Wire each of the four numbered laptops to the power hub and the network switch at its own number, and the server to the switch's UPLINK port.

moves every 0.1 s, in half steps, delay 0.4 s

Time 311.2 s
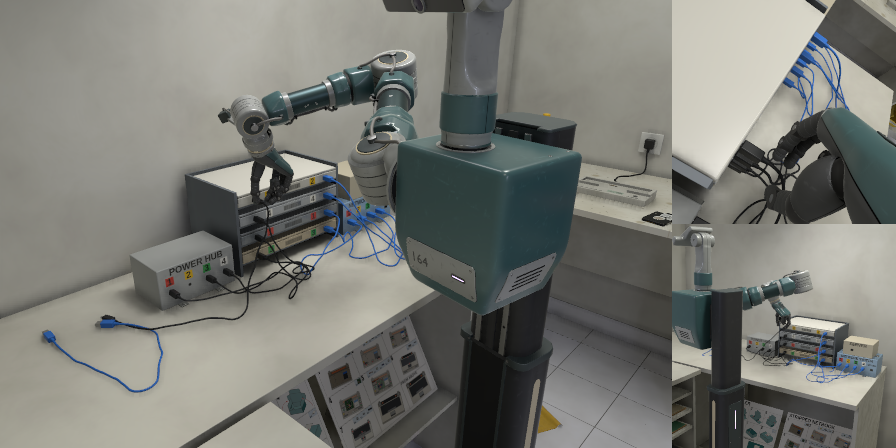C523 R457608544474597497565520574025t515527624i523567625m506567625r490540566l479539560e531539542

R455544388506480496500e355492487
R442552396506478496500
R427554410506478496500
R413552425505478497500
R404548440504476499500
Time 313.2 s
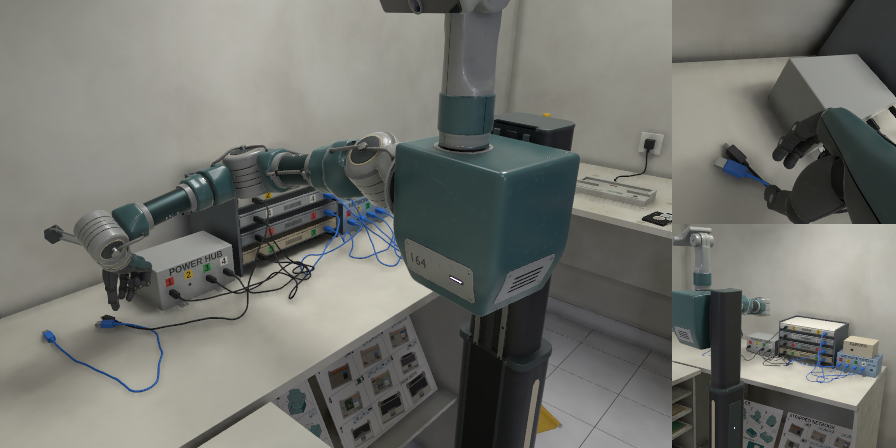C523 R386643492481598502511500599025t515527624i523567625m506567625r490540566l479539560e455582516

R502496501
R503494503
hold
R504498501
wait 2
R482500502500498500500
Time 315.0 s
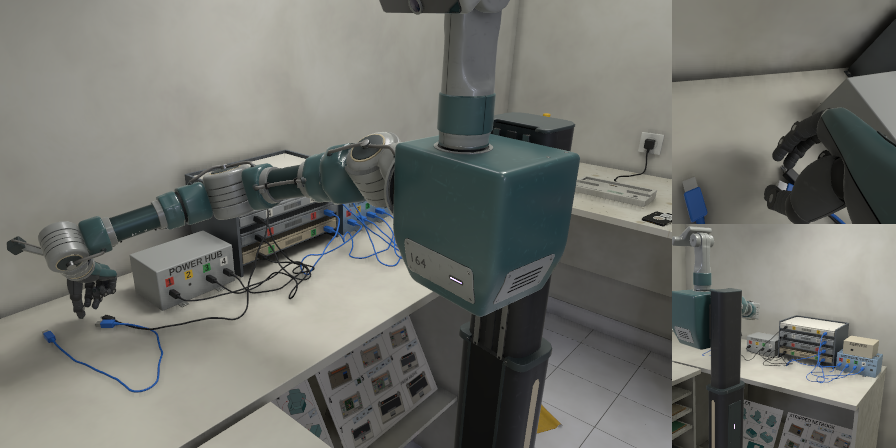C523 R365650494482598502507499600025t515527624i523567625m506567625r490540566l479539560e447589502

R514502496
R517500493500496500500
R516498489500492500500
R515498486500492500500
R513498485500490500500
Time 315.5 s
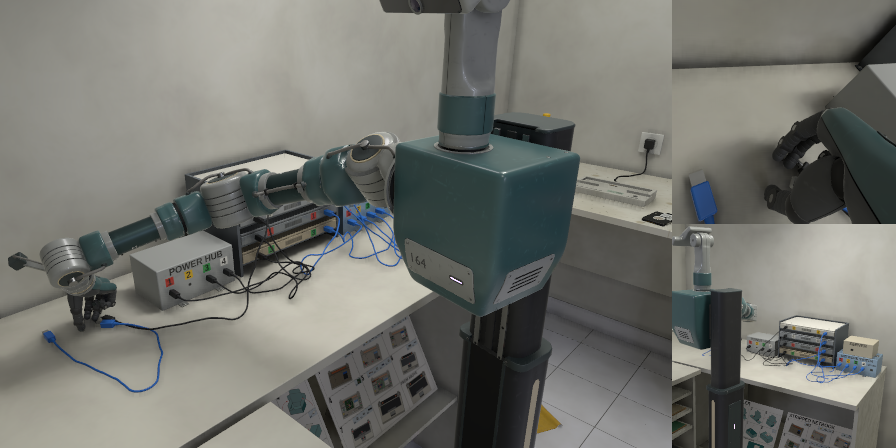C523 R364657494481598502506499600025t515527624i523567625m506567625r490540566l479539560e447592500

R514498484500488500500
R518498489500486500500
R522498497500486500500
R524498504500488500500
R524498504498490499500
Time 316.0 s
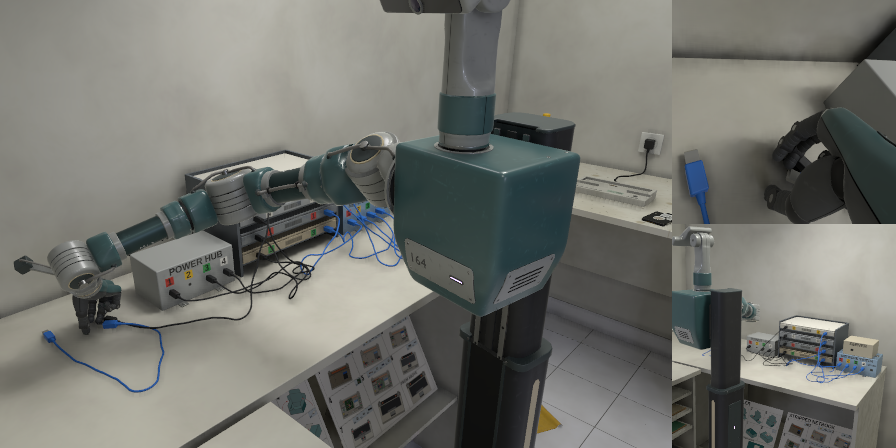C523 R368657491481598501500499600025t515527624i523567625m506567625r490540566l479539560e448591504

R525500502498492499500
R525500502500494500500
R523500501
R518500502
hold
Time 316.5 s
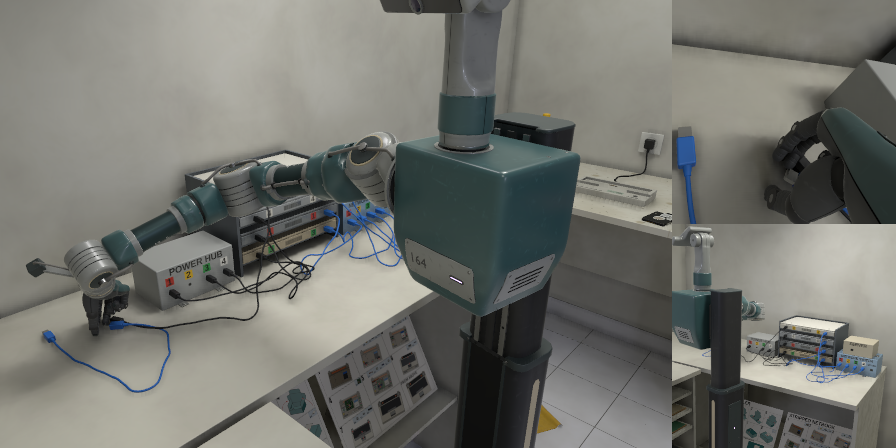C523 R373657490481598499488499599025t515527624i523567625m506567625r490540566l479539560e452589510

hold
hold
hold
R506498496500492500500
R508498490499484502500
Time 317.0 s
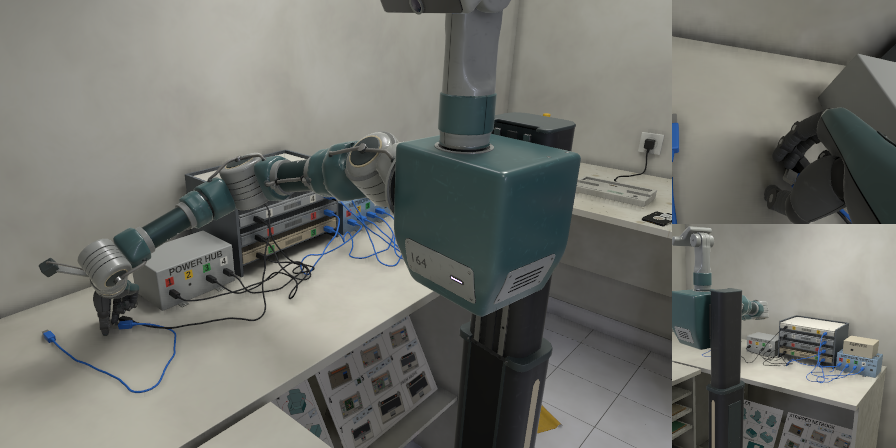C523 R377657491481598498485499599025t515527624i523567625m506566625r490540566l479539560e454587514

R511498487499476502500
R511500485500470500500
R514500484500466500500
R515498482498464499500
R515500486498468499500m500500501
R516500489500472500500
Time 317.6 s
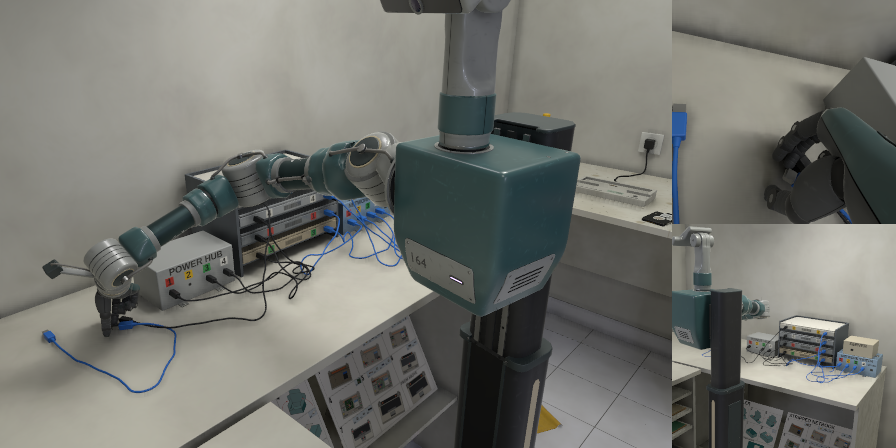C523 R378657489481598496475499597025t515527624i523567625m506567625r490540566l479539560e455586516

R511500491500484500500
hold
Rm500499500
hold
hold
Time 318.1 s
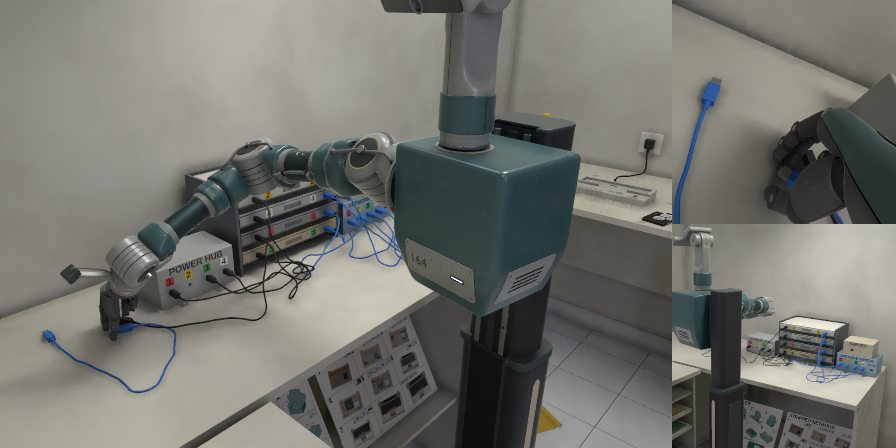C523 R382657485484598491447499585025t515527624i523567625m506567626r490540566l479539560e459581521

R502500501499504502500
R501498504497508501500
R504498508498512499500
R510498508500514500500m500500499
R516498508500512500500
R519498506500510500500
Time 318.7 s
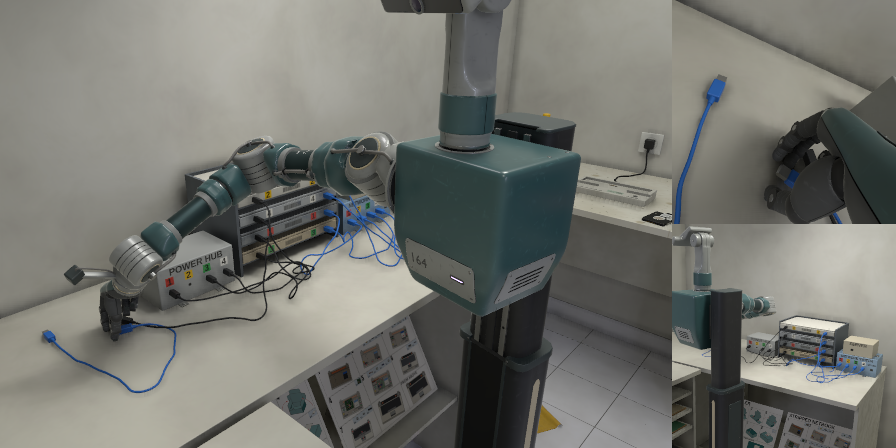C523 R382657485484598491446499584025t515527624i523567625m506567626r490540566l479539560e459581522

R518498508
R517500506
R511500504m500501501
hold
hold
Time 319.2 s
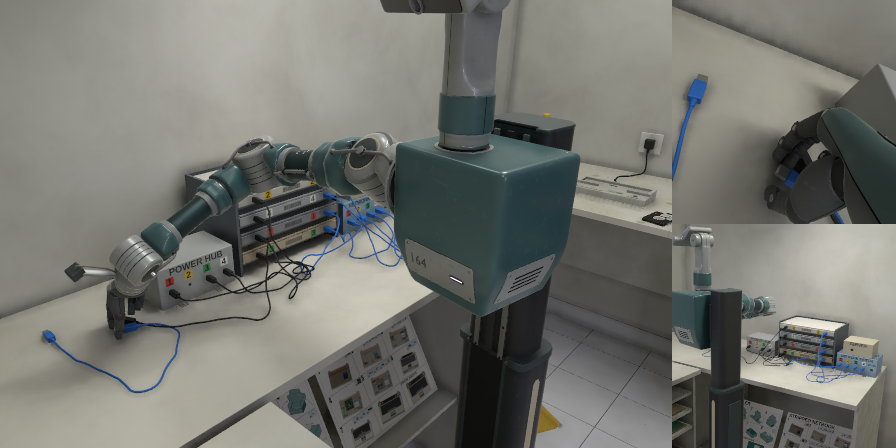C523 R384657487483598492455500589025t515527624i523567625m506566625r490540566l479539560e460580522

hold
R503500499
R503500499503492499500
R505500497509478499500
R507500498513468498500
R509502499514466496500
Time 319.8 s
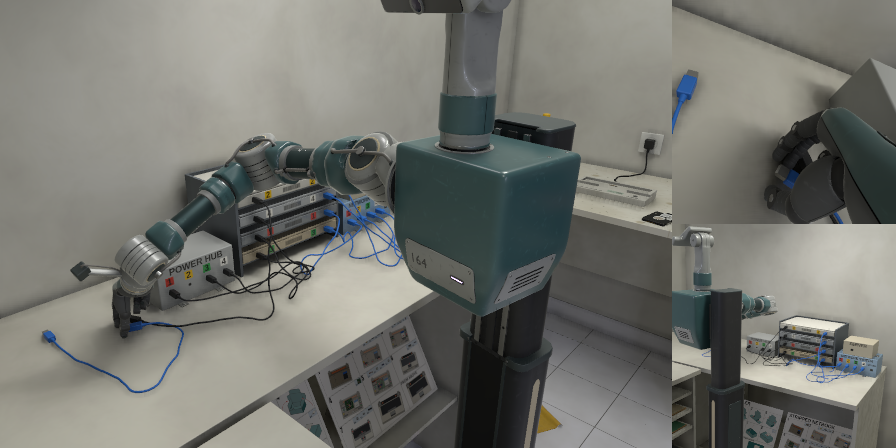C523 R386657488483598492456500590025t515527624i523567625m506566625r490540566l479539560e460579523

R509502499511474497500
hold
Rt498499501
R502502501500500500500
Rt497499501
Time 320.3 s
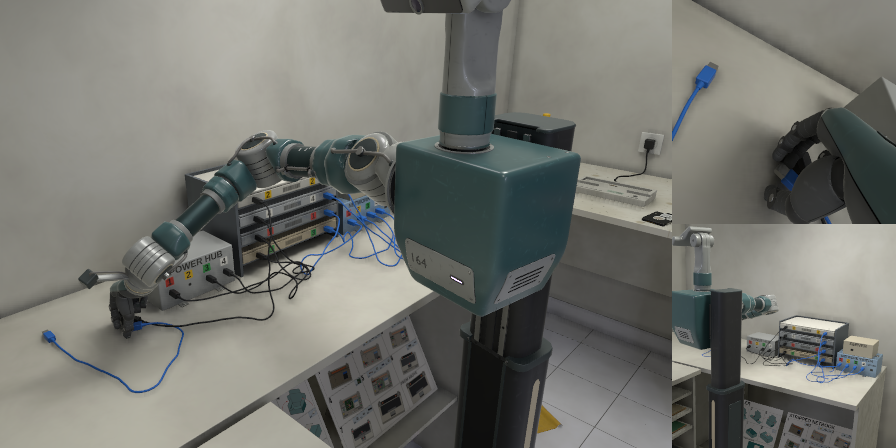C523 R387658487486599497439494579025t516527624i523567625m506567625r490540566l479539560e461578524

Rt498503500i501495500m500494500
Rt499505500
Ri500495500m500494500
R504502501t499505500i500495500m500494500
Rt499505500i500495500m500494500
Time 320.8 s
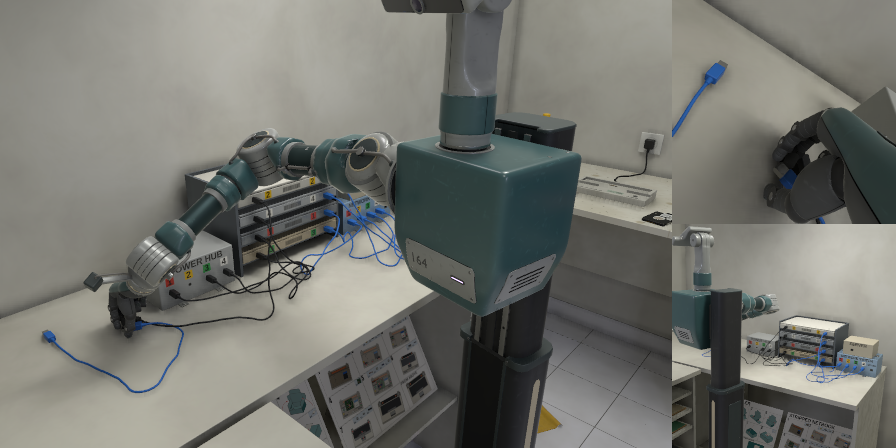C523 R387657487487599498434492575024t516528624i523567625m506567626r490540566l479539560e462577525

Rt499505500i500495500m500494500
Rt500505500i500494500m500494500
Rt500501499i500495500m500499499
Ri500494500
Rt500508498i499498499m499496498
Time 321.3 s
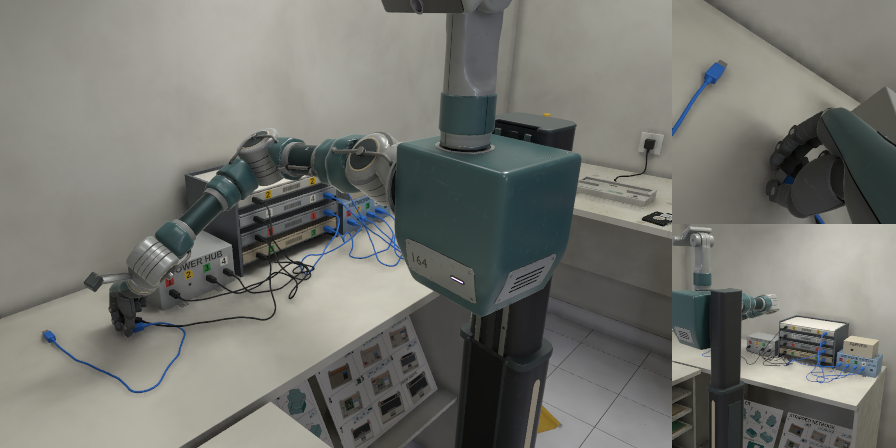C523 R388657487487599498434492575011t515533625i524559626m506558626r490540566l479539560e462577525

Rt500514496i499497498m499492497r500500497l500500498
Rt501520494i498495497m499489496l501500497
Rm499488495
Ri499496498r500500497l501501497
Rt499516494m500489495
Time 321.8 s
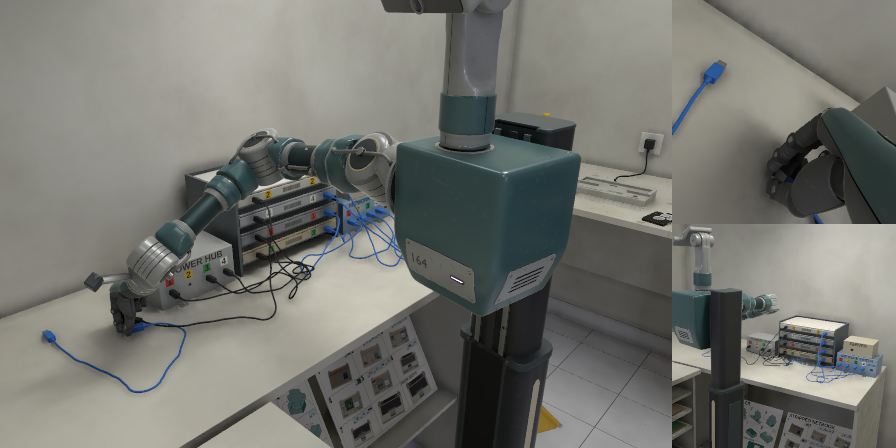C523 R388658488487599499434492575005t516534624i524552626m507557626r490540566l479539560e462577525

Rr500500497l500500498
Rr500500497l500500498
hold
Ri499498499r500501497l500501498
hold
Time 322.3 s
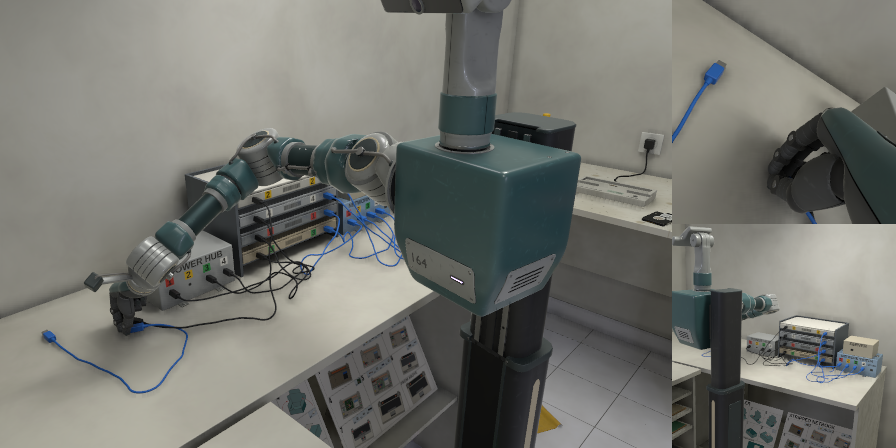C523 R387657488487599499434492575000t517538624i523550624m506556626r490540562l479540556e462577525

hold
R491500495t498516494r499501498l500501498
R482498490
R469496485
R461496483t497516494i500499500m498488494r500502499
R456496479
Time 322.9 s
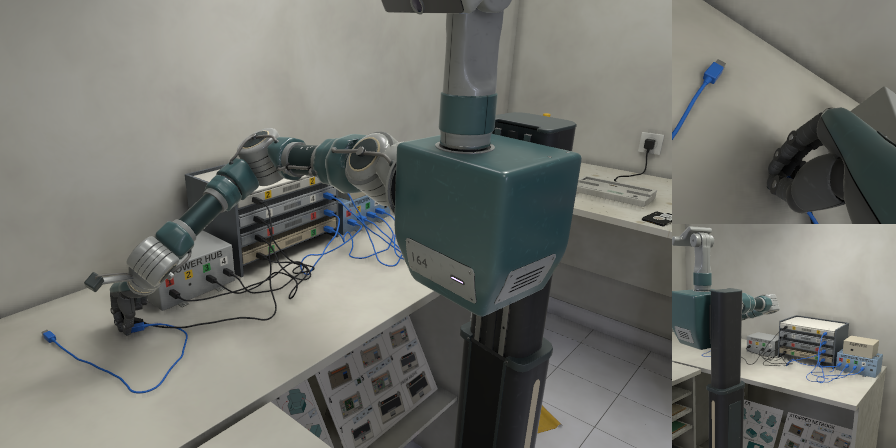C523 R387657488487599499434492575000t517538624i523550623m507556626r491541558l479541552e462577525

R455496478m499486493
R456496479
R460496480
R469498485m498487493
R480498489
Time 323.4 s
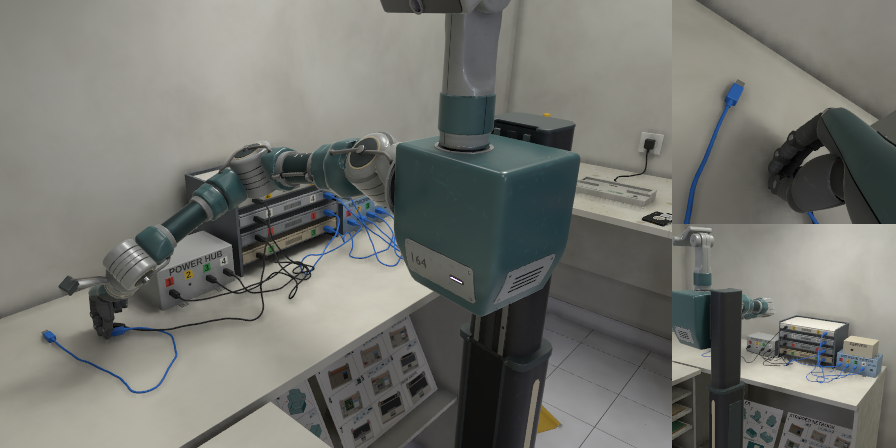C523 R377657483487599499434492575000t516538624i523550624m505557626r490543556l478542551e458583520

R491496495
hold
Rm499486493
hold
hold
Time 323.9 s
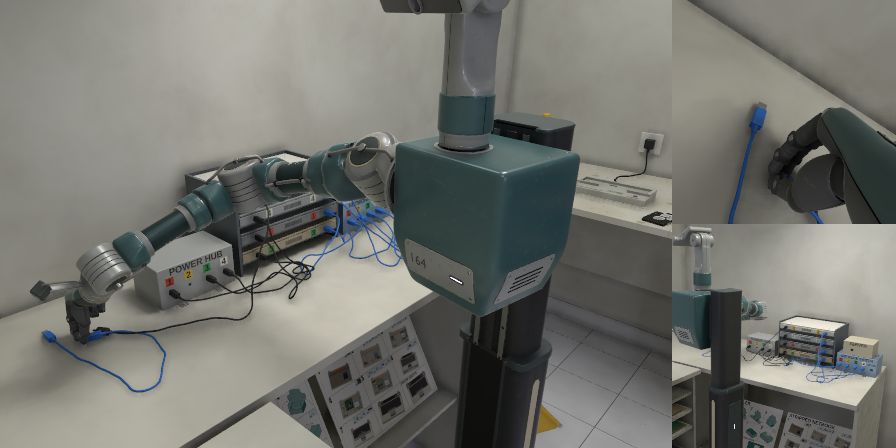C523 R368657480487599499435492575001t516538624i523550624m507557626r490543556l478542551e453588512

hold
Rt497515494i500501500
hold
R506488500496500501500
R509474503491504501500
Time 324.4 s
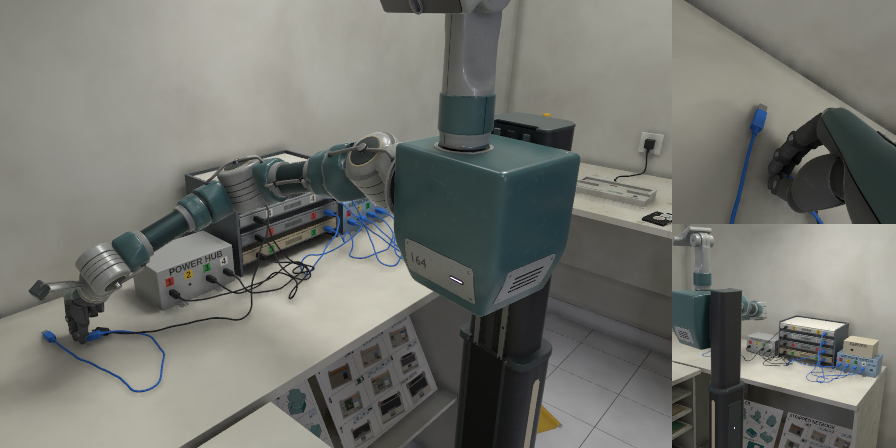C523 R368657480487599499435492575001t516538624i523550624m508557626r490543556l478542551e453588512

R511462512487512502500
R510460520487520502500
R506470532491532501500
R503484541496544501500
R504494546500550500500
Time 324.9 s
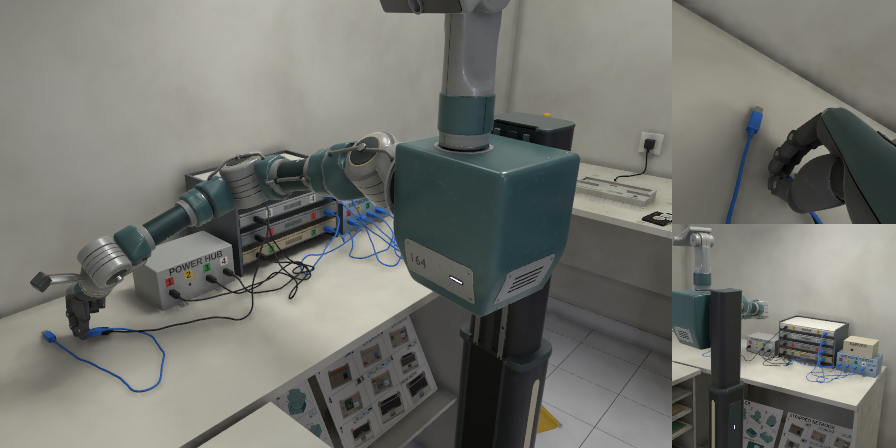C523 R369654480486599495436495577001t516538624i523551624m508557626r490543556l478542551e454586514

R507498547501550498500
R512502546503548499500
R514508545503546497500
R516512541504542495500
R517514537504538495500
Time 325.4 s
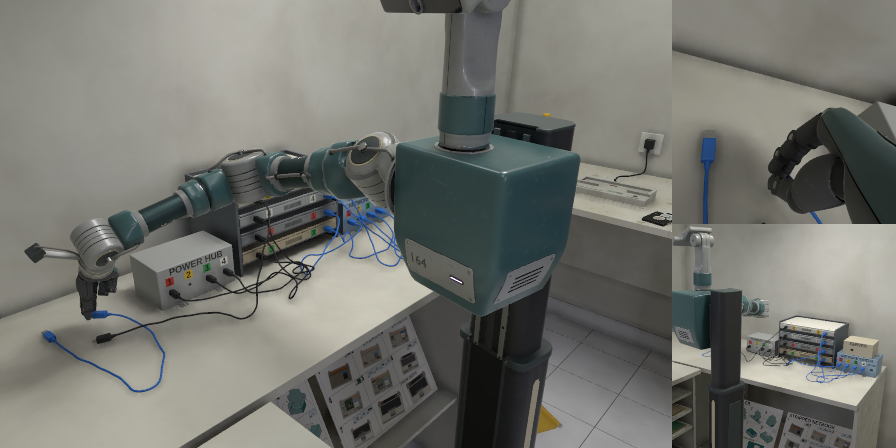C523 R369648490482598495468499595001t516538624i523551624m508557626r490543556l478542551e454584515

R516514528504528495500
R513508519504520495500m498485492
R508502509
hold
hold
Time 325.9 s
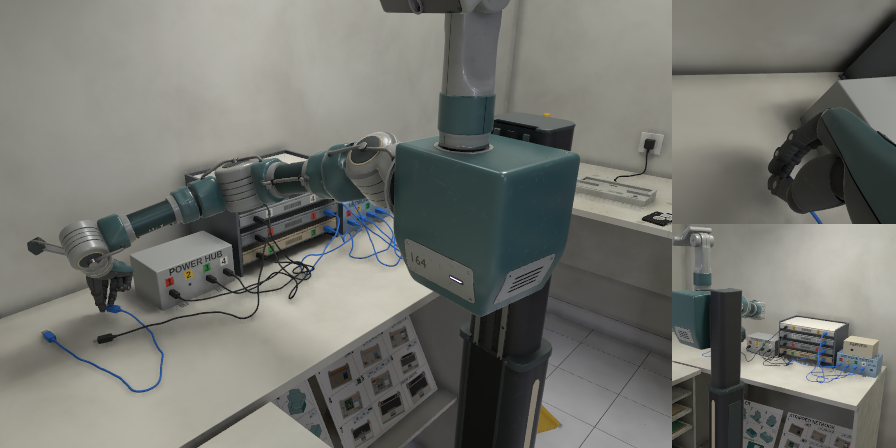C523 R373652502485599504507497600001t516538624i523551624m508557626r490543556l478542551e452587511

R499502497502498501500
R491508495504494499500
R482514490505490497500
R479518489505488497500
R482516492503490499500m497484491
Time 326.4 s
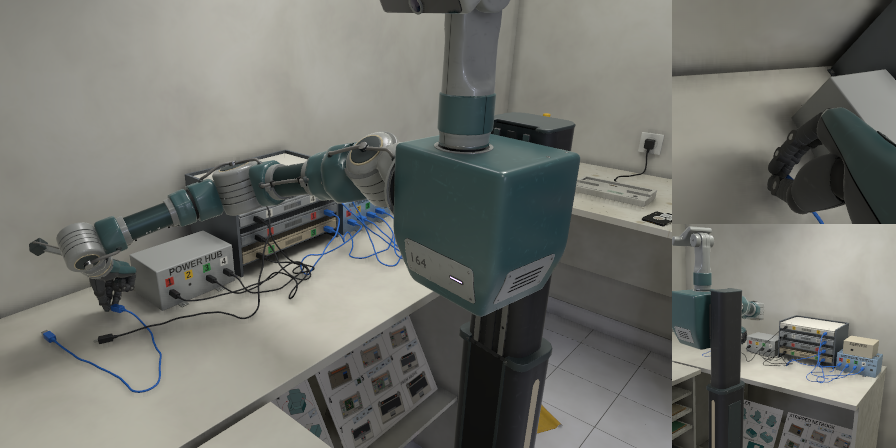C523 R374653504488599506513496599002t516537624i523551624m509557626r490543556l478542551e451589509

R491512495502494501500
R499504497
R503500499500498500500
hold
hold
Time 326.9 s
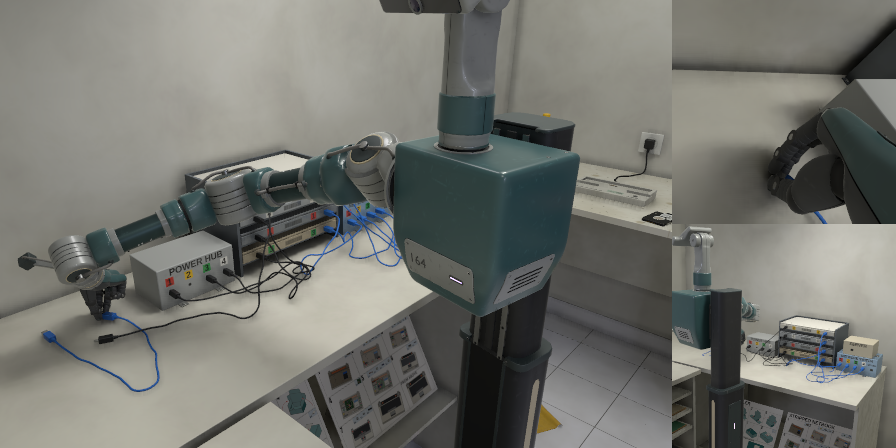C523 R368657502489599508505492600002t516536624i523551624m510556626r490543556l478542551e448591503

Rt498514495m496487493
R500498500t499505499m498496498
Rt500499500m500501500
Rt500499500i500502500
R504500499t500498500i500503500m501502500
R506496500t500498499i500504500m501502499
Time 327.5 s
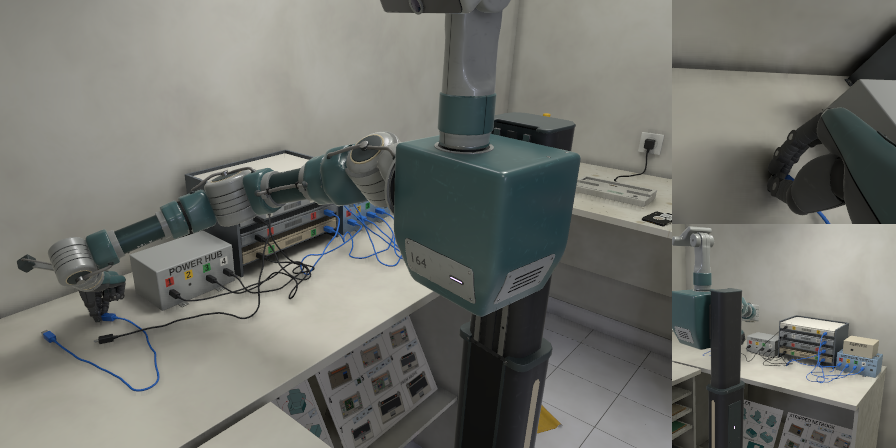C523 R368657502489599509503492600003t515536625i523551624m510556626r490543556l478542551e448592502

R507478498499498502500t500494500i500507501m500507499r500499501l500499501
R510456495499494502500t500491500i501514501m498511499r500499502
R522434484497486503500t500494500i501511501m498507500r500498506l500498505
R534424474495476503500m497503500r500499504
R549434460493468502500m498499500r500498507
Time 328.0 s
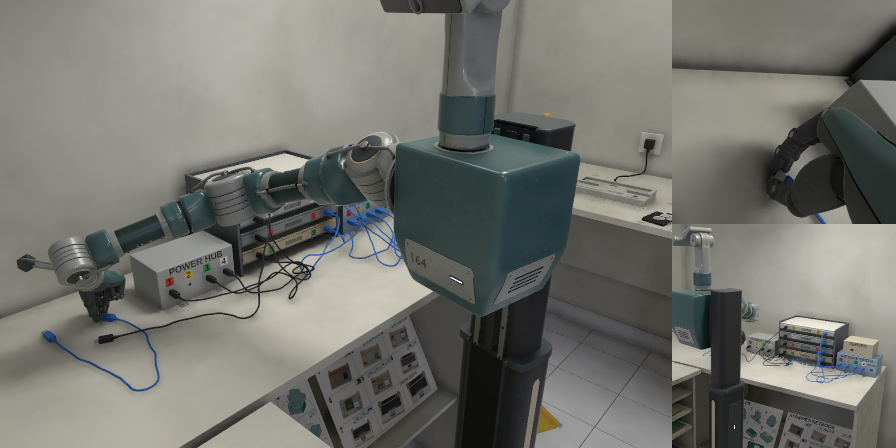C523 R368657502489599508503492600009t516533624i523554624m511560626r490543556l478542551e448592503

R562452447492464504500m498499500r500499505l501499503
R566478442492466504500t499500500l501499503
R563498445493470502500r500500502
R548518457496480501500
R530526474496488499500l500501501
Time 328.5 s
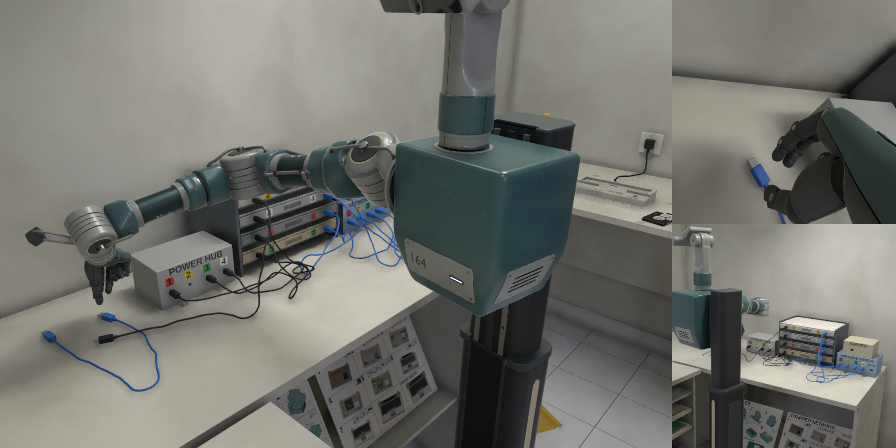C523 R376641495485599502483496598025t516527624i524566625m507567625r490540563l478539556e454583515

R515518488
hold
hold
hold
R487512494
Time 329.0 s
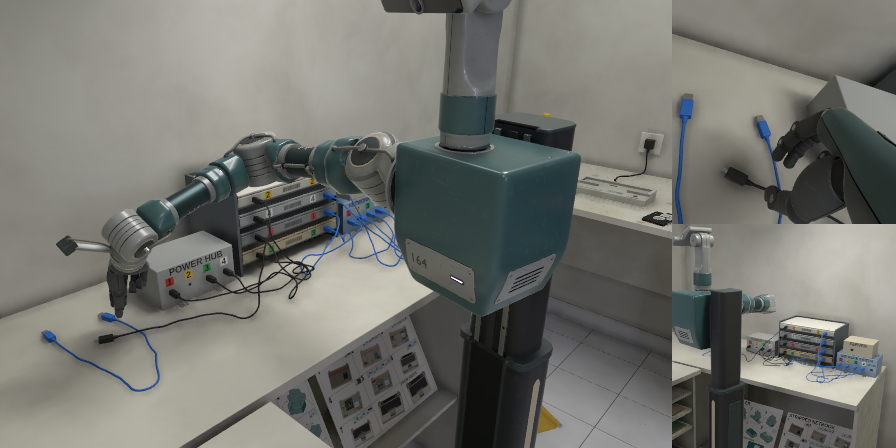C523 R388643483484599494463500593025t515526624i524566625m506567625r490540566l479539559e459578522

R474528489502500501500
R468538487
R470542488
R480540491
R491534497
R498524499
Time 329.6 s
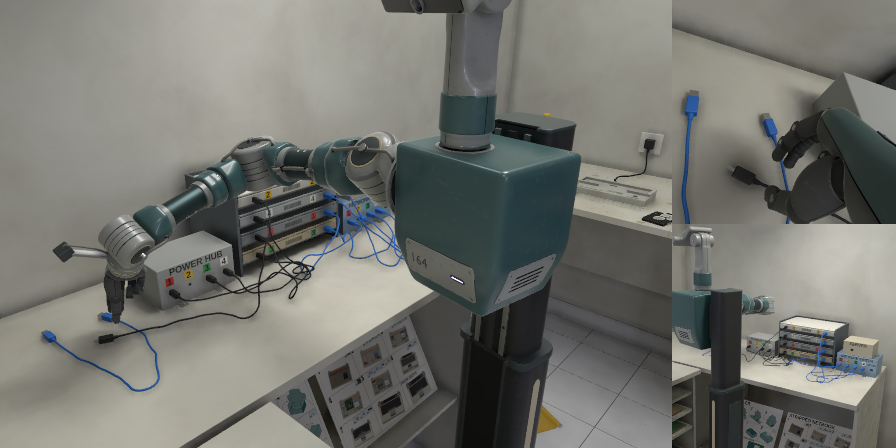C523 R386646482485599494463500593025t515526624i524566625m506567625r490540566l479539559e458581520

R503516499
R503508499
hold
hold
R503498499500498500500t500503500i500499500m500498500
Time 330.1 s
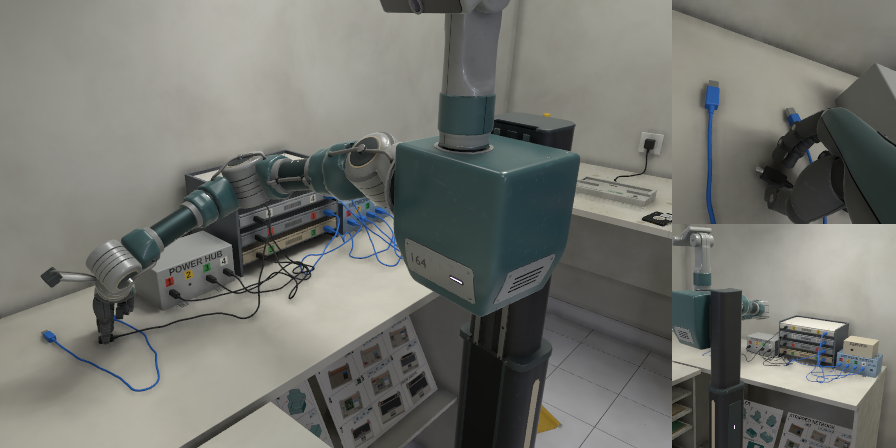C523 R380656481485599495463499593025t515526624i524566625m506567625r490540566l479539559e455587515

Rt500505500i500497500m500495500
hold
R504500499t500504500i500497500m500495500
Rt500504500i500497500m500496500
R502500501t500504500i500497500
Ri500496500
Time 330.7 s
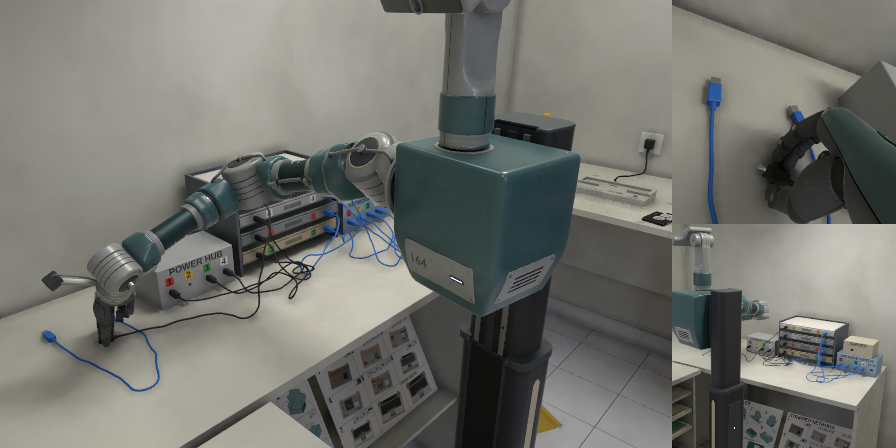C523 R380657480485599495463499593021t515529624i524565625m506565625r490540566l479539559e455587515

R503500499t500503499i499500500
Rt501510497i499497499m500496499r500500498l500500499
Rt502517494i499494498m499492497r500500497l501500497
Rt502518493i499492497m499491496
Ri499491497m499490496r500500497
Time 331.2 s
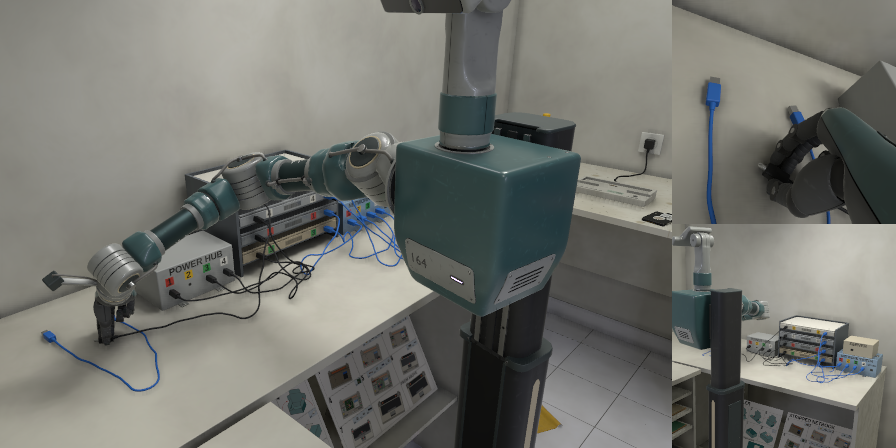C523 R380657481485599495463499593011t515534625i524561625m506559625r490540566l479539559e455587515

Rt501517494r500500497l500500498
Rl500500498
Rr500500497l500500498
Rr500500497l500501498
hold
